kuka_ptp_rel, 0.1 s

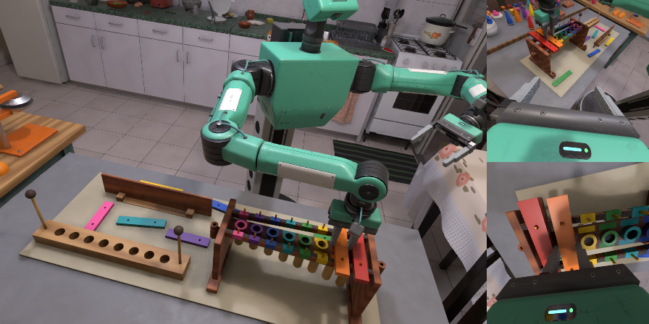R joints 86 29 -81 79 -95 97 79, 689 -157 206, 0 0 -100, -49 -87 0, 31. L joints 100 65 -89 110 136 -58 -49, 544 187 358, 6 -81 -59, -100 -7 0, 110. Torso joints 614. Base. Camera 1070 -603 811, -75 29 -60, 29 95 10

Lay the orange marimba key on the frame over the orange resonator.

R: PTP_REL {A1 0.03, A2 -0.06, A3 -0.05, A4 -0.13, A5 -0.04, A6 0.04, A7 -0.57}
R: GRIP(41.3)
